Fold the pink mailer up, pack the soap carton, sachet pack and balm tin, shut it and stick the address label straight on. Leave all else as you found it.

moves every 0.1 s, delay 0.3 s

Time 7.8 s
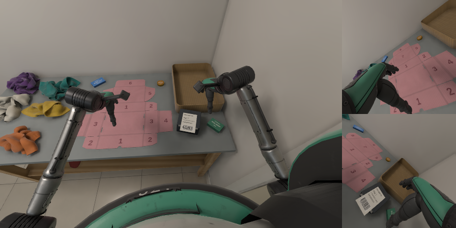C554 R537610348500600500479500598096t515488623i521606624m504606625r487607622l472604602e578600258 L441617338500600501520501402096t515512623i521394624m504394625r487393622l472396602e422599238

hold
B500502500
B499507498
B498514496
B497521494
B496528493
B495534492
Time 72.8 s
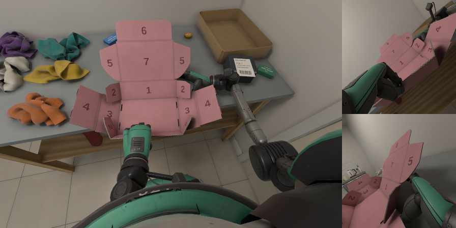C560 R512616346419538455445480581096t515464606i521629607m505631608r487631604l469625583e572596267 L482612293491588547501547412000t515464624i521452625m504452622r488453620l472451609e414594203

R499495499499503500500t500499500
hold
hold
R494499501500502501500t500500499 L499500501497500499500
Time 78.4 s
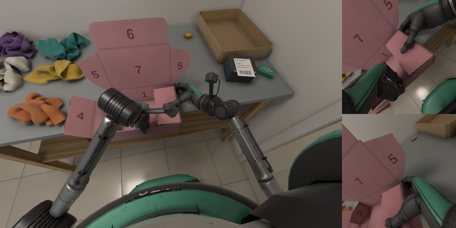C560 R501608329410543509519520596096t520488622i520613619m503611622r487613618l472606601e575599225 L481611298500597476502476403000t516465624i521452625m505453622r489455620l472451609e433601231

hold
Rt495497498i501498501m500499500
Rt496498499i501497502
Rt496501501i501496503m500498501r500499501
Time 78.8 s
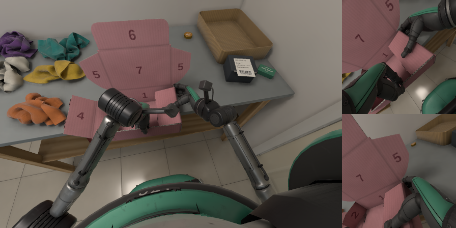C560 R500609328412545512521516596096t520483620i520615619m504612623r488614618l472606601e574599223 L481611298500597476502476403000t516465624i521452625m505453622r489455620l472451609e433601230

Rt496503503i501493504m500496502r500497502
Rt496505503i501490505m500495502r500494503l500499501
Rt496506503m500495502r500494503
Rr500497502
Rt496504501i501490504m500496501r500497502
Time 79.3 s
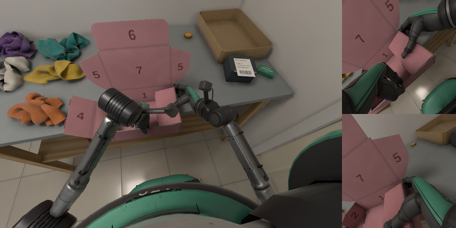C560 R500609329412545512522516596096t519483621i520617619m504611623r488612619l472606601e574599223 L481611298500597476502476403000t516465624i521452625m505453622r489455620l472451609e433601230

Rt495503501i502490504r500496501
Rt494503501i502489505m500496501
Rt494504501i502489504r500495501
R498502501i502488504 L501499504e497498506
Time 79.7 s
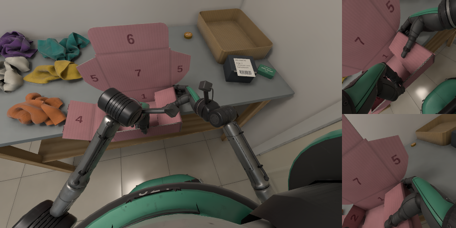C560 R500609329412545512522516596096t518486623i520612622m504608625r488609621l472604602e574599223 L481611298500597476502476403000t516465624i521452625m505453622r489455620l472451609e433601231

R496502512t494505501i502488504m500497500 L500498515500499499500e494495516
R494502523500497500500i501489504m500498500 L499498526t501473489i498514493m500501499e494492525
R493503528t494506501i501489503 L499498532500498499500t503473489e498492526
R493503528500497499500r499498501 L499498533501498500500e498491526
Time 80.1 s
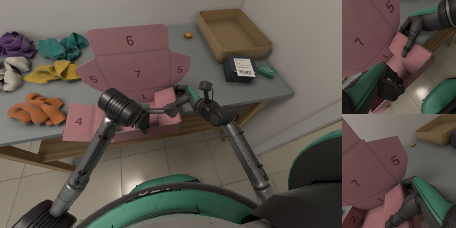C560 R501609330412545513522516596096t516486622i521608623m504606626r488607622l472604602e573600226 L481611299500597476502476403000t516466624i521453625m505454621r489455620l472451609e432600233

R494502528501496499500m500499500 L498498532501498500500t503472488i498514493m500499501e496490526
R494502528t497505501i500491503m500499500 L498498531501498499500e498490524
R494502529500497499500t497504501 L499498531501497499500e498489524
R494502527501496499500 L499498529i499513494e496487523
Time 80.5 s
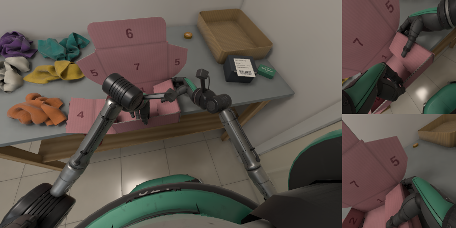C560 R498609342411545510519516597096t514488623i521605624m504606625r488607621l472604602e572601240 L480611311501597476504476403000t517466624i522453624m505454621r489455620l472451609e430596243

R497506519505493499500m499500500 L499498519e497491515
R500510511508491499500
R502508504m500501500
Rr501502499 Lt500473489i497515493
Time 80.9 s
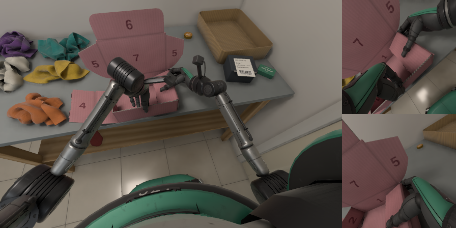C560 R497609354411545506514514598096t515489623i521606624m504605625r487606622l472604602e572600252 L479611322502597476507476403000t517466624i521453624m505454622r489455620l472451609e429592251

Rt493505501
hold
R499505499502498500500t492506501 Lt499474489i499515493m500501499
Rt491507501i501492502
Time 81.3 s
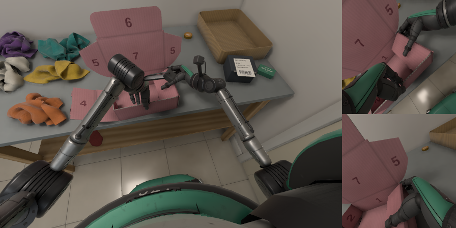C560 R497610357411545504509509599096t518487623i521605625m504606625r487605622l472604602e574599255 L480611323502597476507476403000t518465624i521452625m505453622r489455620l472451609e429592252

Ri501493502
Rt490507501
hold
Rt490508501
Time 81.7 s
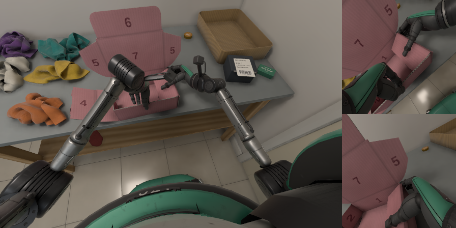C560 R497610357411545504509509599096t518488623i521605624m504606625r488607622l472604602e574599255 L480611323502597476507476403000t517465624i519452625m505454621r489455620l472451609e429592252

Ri502493502
Rt490507500 Lt499474489i500514494
Rt489506500
Rt489505499
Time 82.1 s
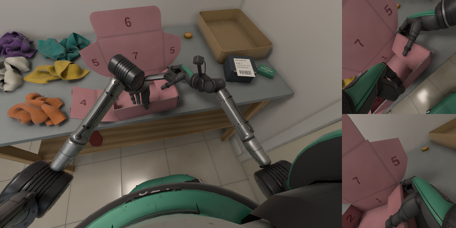C560 R497610357411545504509509599096t516489623i521605624m504606625r488607622l472604602e574599254 L480611323502597476507476403000t517465624i519452625m505453621r489455620l472451609e429592252

Rt489506500
Rt490505500i502494502 Lm500500501
Rt494505501
Rt495504500
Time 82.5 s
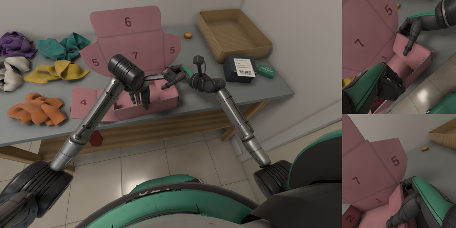C560 R497611357411545505510509599096t513490623i521605625m504606625r488607622l472604602e574599254 L480611323502597476507476403000t517466624i522452625m505454621r489455620l472451609e429592252

Rt497504500 L500499502500500500500
Rt499503500i501494502
Rt500503501
Rt498503501i500495502
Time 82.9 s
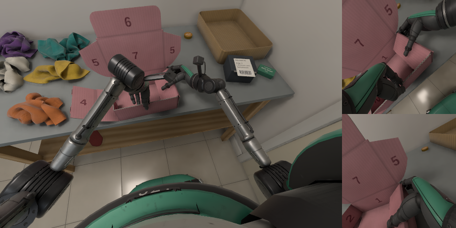C560 R497611357411545505509508599096t514490623i522605625m504606625r488607622l472604602e574599254 L480611323502597476507476403000t517466624i522452625m505453622r489455620l472451609e429592252

hold
R499503499t496503500
Ri500495502
hold
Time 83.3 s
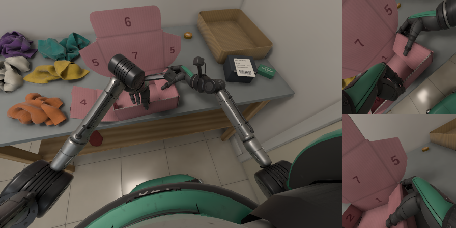C560 R497611357411545504508508599096t517490623i522605624m504606625r488607622l472604602e575599254 L480611323502597476507476403000t517466624i522452625m505453622r489455620l472451609e429592252

Ri499495501
Rt497502500
Rt497502500
Rt498502500i500493502
Rt496502500
Rt498502500
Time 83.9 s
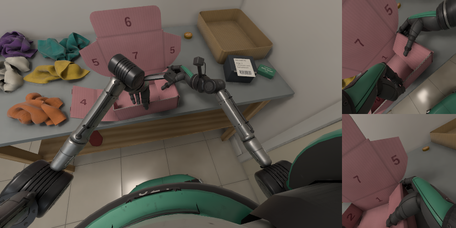C560 R497611356411545504508508599096t516490622i521605624m504606625r488607622l472604602e575599254 L480611323502597476508476403000t517466624i522452625m505453622r489455620l472451609e429592252

Rt500501500 Lt498481493i498509496
Rt496502500 Lt499494498i499503499
Lt500501500i500499500m500499500r500499500l500499500
Ri499494502 Lt500501500i501498501m500498500r500498500l500498500
Lt500500499i501497501m500497500r500497500l500497500
Rt498502501i499495502 Lt500500499m500497500r500497500l500497500
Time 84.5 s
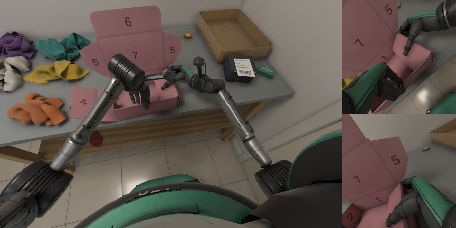C560 R497611357411545504508508599096t517490622i521604625m504606625r488607622l472604602e575599254 L480611323502597476507476403000t517467625i521452625m505454622r489455620l472451609e429592252

Rt497502501i500497501 Lt499503499i500492501m500492501r500491501l500493500
Lt498509500i500483501m500485503r500487501l499484500
Ri500498500 Lt498515500i500479501m500482503r499477502l500484500
Lt497521499i500475500m499480502r499477501l500483500
